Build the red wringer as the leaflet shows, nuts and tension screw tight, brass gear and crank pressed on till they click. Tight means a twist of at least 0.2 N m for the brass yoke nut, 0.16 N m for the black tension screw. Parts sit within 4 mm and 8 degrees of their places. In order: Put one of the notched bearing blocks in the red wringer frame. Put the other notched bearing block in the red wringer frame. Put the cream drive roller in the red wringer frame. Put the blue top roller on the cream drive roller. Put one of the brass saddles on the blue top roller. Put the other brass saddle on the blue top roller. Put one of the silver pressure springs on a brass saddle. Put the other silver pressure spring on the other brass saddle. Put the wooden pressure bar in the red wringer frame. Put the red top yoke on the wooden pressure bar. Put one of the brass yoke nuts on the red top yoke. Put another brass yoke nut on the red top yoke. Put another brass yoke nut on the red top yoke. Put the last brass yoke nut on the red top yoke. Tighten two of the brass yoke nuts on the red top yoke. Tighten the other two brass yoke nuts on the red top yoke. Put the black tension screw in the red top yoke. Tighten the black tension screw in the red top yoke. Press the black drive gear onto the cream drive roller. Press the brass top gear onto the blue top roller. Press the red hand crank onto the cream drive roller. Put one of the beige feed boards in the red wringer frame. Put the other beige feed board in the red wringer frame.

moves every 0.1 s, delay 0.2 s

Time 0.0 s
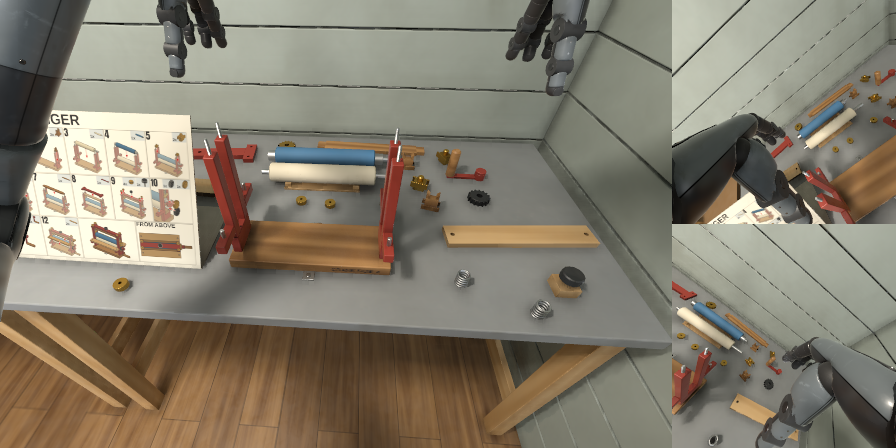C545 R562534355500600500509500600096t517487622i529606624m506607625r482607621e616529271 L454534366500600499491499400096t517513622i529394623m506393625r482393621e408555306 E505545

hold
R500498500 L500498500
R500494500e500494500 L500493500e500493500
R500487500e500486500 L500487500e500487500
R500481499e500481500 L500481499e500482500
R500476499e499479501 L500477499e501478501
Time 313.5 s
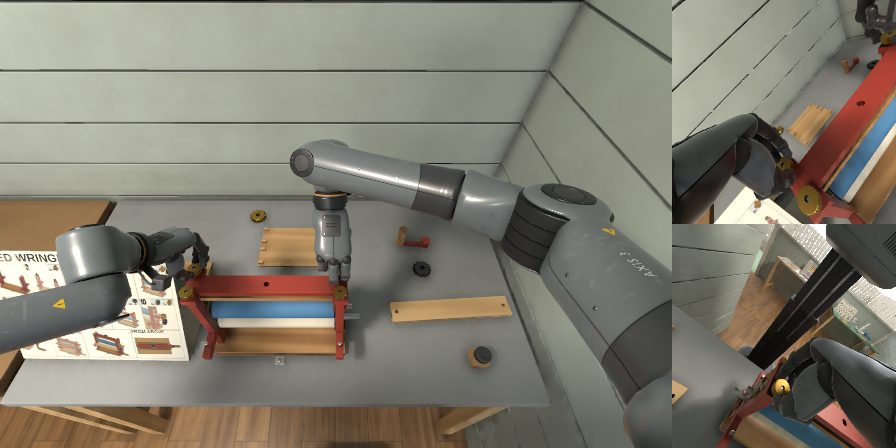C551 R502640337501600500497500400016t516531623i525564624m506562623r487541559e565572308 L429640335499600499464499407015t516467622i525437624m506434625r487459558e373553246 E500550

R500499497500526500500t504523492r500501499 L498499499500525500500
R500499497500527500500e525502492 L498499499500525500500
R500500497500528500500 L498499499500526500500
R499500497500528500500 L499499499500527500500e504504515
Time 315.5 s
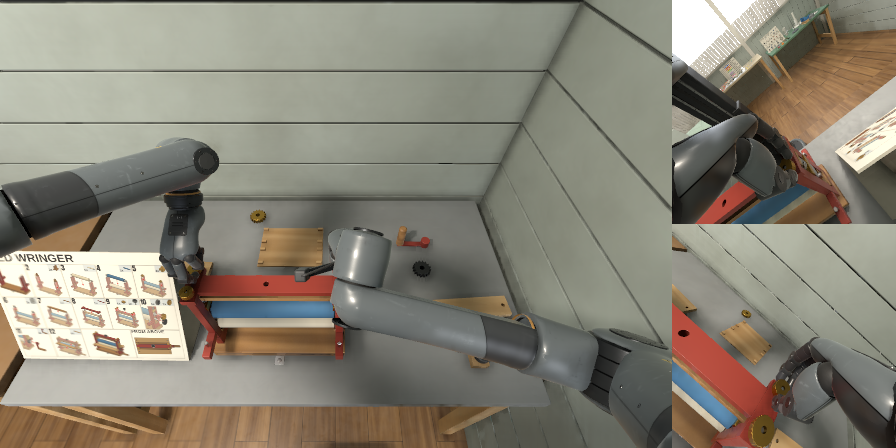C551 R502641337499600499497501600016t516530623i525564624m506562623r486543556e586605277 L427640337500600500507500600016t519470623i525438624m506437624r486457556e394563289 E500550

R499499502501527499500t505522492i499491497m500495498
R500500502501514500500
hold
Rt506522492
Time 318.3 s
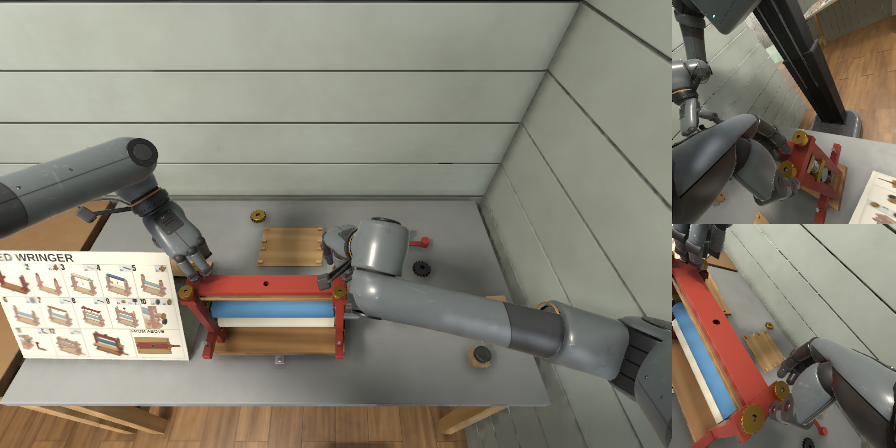C551 R502639337501600499449501586035t517521623i526572625m506572624r487540567e597596279 L427639336499600499416500555035t517479623i526428625m506427625r487460567e383560275 E500550

R501499501499452501500 L501500499501454499500
R500498501499455501500 L501500499501456499500
R499498501499462501500 L501500499501463499500
R499499501499469501500 L501500499501470500500
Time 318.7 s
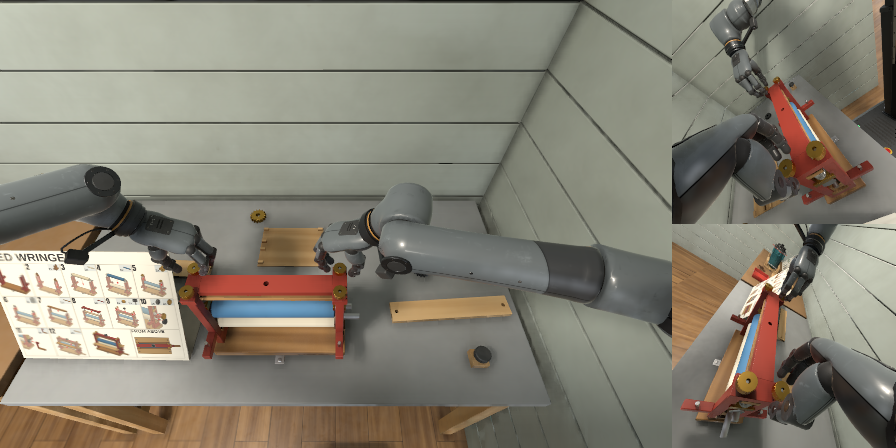C551 R502639337501600500402501519035t517521623i526572625m506572624r487540567e601574292 L428639335499600499403499477035t517479623i526428625m506427625r487460567e375548259 E500550

R500499500499472501500 L501500499500474500500
R500499500499473500500 L502499499501475499500
R500500500500474500500 L503500499501475499500
R499499500500474500500 L503500499500476499500e497510487
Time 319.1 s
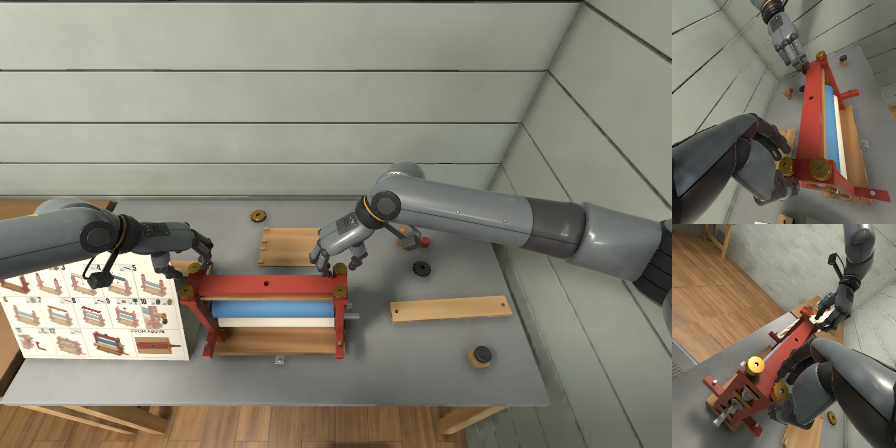C551 R502639337500600500404500471035t517521623i526572625m506572624r487540567e594573298 L427639335499600499424499435035t517479623i526428625m506427625r487460567e375543253 E500550

R499499500500474500500 L503500499500476500500
R500500500500471499500 L502501499500471500500
R501500501500463499500 L502500500501464500500
R500501501499456499500 L501500501501460500500e500538489
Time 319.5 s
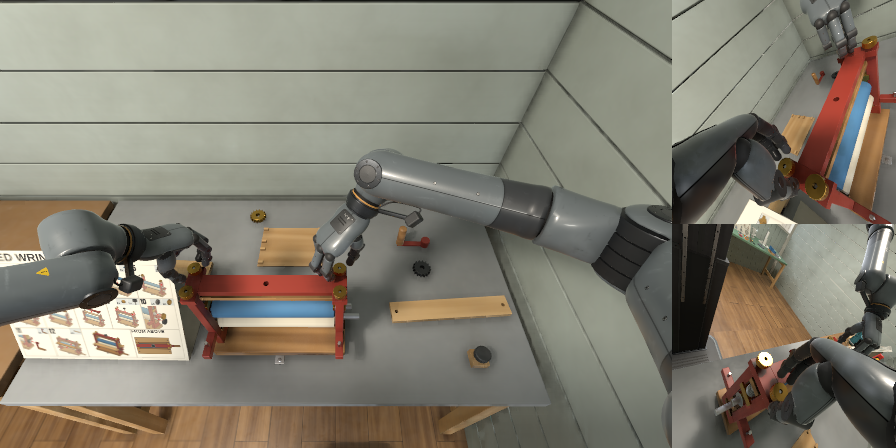C551 R502639337499600500424500435035t517521623i526572625m506572624r487540567e585573303 L429639335499600498454498411035t517479623i526428625m506427625r487460567e374549248 E500550

R499500501500452499500 L501500502501466500500
R499499500500453500500 L500501501501475500500
R500500500500462499500 L501503500501487500500
R500501500501474499500 L501504500t500497500i500503500m500505499
